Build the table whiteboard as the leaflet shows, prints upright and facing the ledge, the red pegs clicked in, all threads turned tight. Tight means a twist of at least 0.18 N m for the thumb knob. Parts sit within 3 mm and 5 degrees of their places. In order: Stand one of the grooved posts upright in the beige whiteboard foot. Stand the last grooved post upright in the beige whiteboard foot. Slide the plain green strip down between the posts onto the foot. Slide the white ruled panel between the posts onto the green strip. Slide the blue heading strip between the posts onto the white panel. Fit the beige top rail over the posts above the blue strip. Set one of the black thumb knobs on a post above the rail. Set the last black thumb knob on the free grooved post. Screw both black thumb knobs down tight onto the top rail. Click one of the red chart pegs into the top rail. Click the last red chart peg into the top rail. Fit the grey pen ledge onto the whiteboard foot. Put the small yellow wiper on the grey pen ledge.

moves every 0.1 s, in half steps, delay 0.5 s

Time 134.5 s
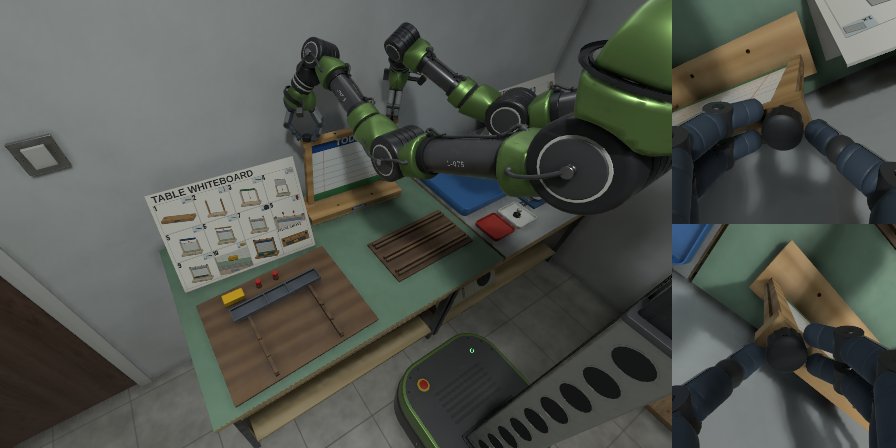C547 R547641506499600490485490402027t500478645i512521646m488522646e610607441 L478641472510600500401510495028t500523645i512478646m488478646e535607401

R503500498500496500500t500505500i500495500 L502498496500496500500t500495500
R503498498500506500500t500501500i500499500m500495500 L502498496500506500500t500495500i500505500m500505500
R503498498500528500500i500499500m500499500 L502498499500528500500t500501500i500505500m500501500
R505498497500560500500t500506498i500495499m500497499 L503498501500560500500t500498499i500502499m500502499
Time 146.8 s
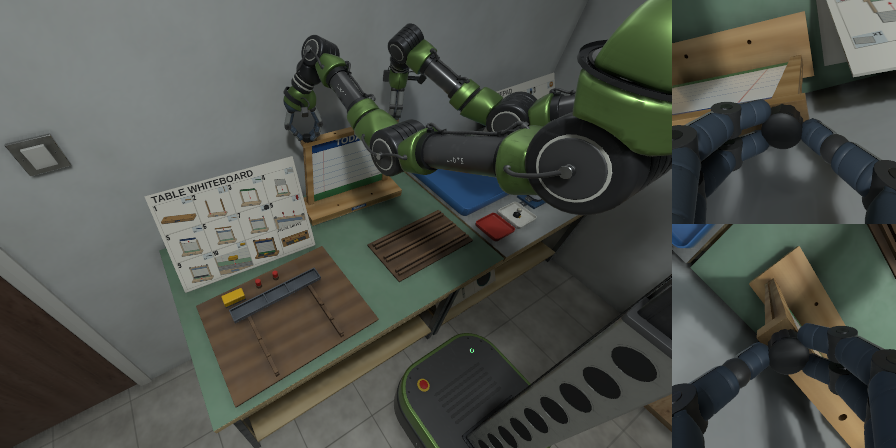C547 R548642506499600491486491401018t500483645i512518646m488519646e611608441 L478641472509600501401509493019t500519645i512483646m488484646e535605402

R503498501500466500500t500498500i500503500m500503500 L502498496500466500500t500503500i500497500m500497500
R503498501498422501500t500497500i500504500m500504500 L502498496500422500500t500504500i500496500m500496500
R503498501500396500500m500503500 L502496496500398500500
R502498499500388500500m500501500 L502496496501388502500t500501500m500497500
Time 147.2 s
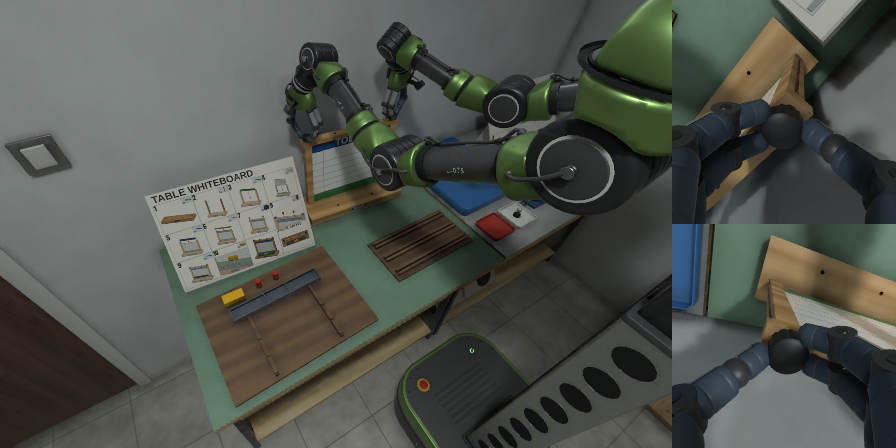C547 R548641506494600493432491427018t500483645i512517646m488518647e607599443 L478641472507600496414509551020t500520646i512482646m488483647e535611398

R502498499501384502500t500498500 L502496496501386502500
R502498499501384502500t500498500 L503498493498386501500i500499500m500498500
R500498500501384502500 L503496493498386501500
R499498498501398502500 L504496495498398501500
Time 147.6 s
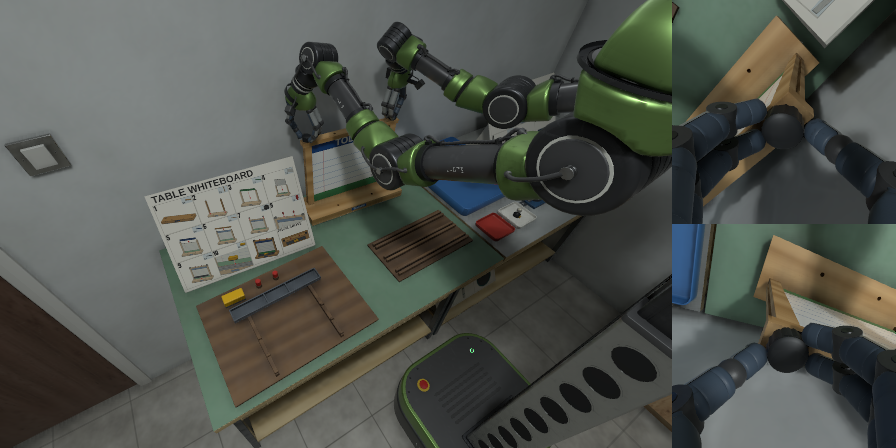C547 R548641506496600492446491416025t500479645i512521646m488522647e607599443 L478641472509600497407509534026t500523646i512479647m488480647e535611398

R502498499500420500500 L504496495499420503500
R502498499501446502500t500499500 L502498496501448502500
L502498496500472500500
hold
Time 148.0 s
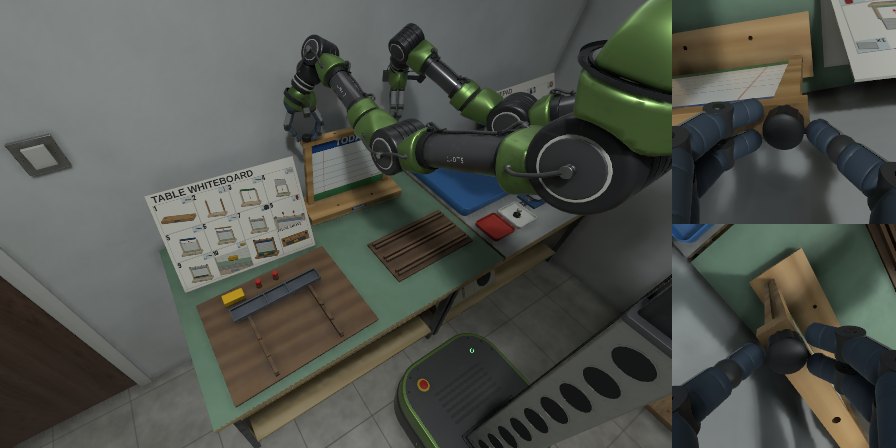C547 R547641506501600491509491401028t500477645i512522646m488523647e612609441 L478641472509600503405510470029t500524646i512478647m488478647e535605403

R503498498500498500500
hold
hold
R503498498500502500500t500508500i500496500m500495500 L503498498500504500500t500494500i500506500m500506500
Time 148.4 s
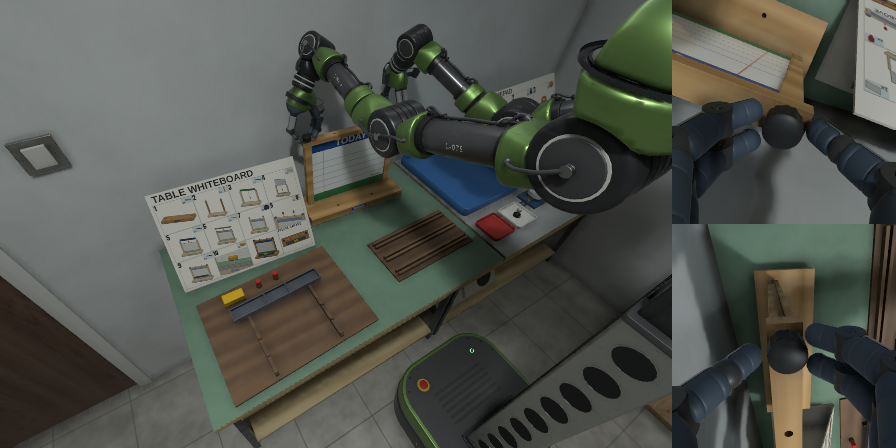C547 R547641507505600492551491415029t500476645i512522646m488523647e615612441 L478641471506600506427509432029t500524646i512477647m488477647e533596406

R503498498500506500500t500510500 L502498496500508500500
R503498498500508500500t500504500i500496500m500495500 L502498496500510500500t500494500
R503498498500516500500t500498500i500495500m500499500 L502498496500516500500m500506500
R503500498500544500500t500503499i500498500m500496499 L503498498500544500500t500496499i500503499m500503499
R504500500500576500500t500510497i500496499m500493498 L503498501500574500500t500492497i500507498m500506498
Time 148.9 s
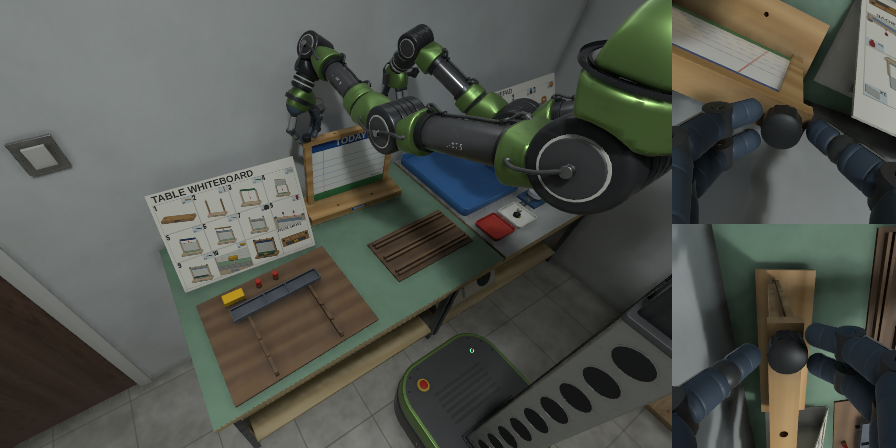C547 R547641507505600493553491416030t500476645i512522646m488523647e615613441 L478641471506600506429509430029t500524646i512477647m488477647e533594407

R506498499500600500500t500514496i500495498m500491497 L503498501501600502500t500488495i500510497m500508497
R506498499502612499500t500510497i500496498m500492497 L503498501501610502500t500490496i500507497m500507497
R505498497502616499500i500494498m500491497 L503496501501614502500t500489496i500508497m500508497
R505498497502616499500t500510496i500493497m500490496 L503496501501614502500t500489496m500509497
